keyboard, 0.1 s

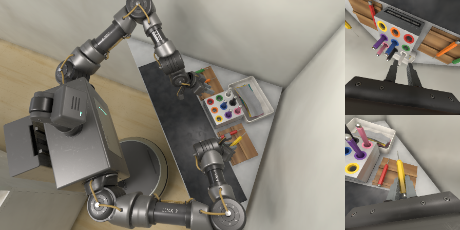R 212 1037 236, 65 70 29, 65 -32 -69, 16. L 122 983 496, 71 71 2, -32 30 90, 25. Base. Camera 1969, -5 93 35, 100 6 0

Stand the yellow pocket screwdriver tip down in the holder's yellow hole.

R> a1 r5 k2 q3 l1 x6 L> a4 r1 w6 k3 q3
